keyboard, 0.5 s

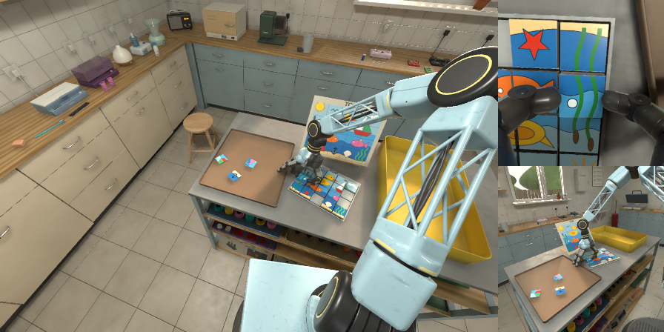R 263 820 580, -12 97 -21, -80 4 60, 41, tips 0 -33 158, 30 116 164, 0 32 161, -30 116 164. Base. Camera 844, 0 78 63, 100 0 0

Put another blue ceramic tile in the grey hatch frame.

> a1 f5 z2 thumb 0 -3 1 middle 0 4 1
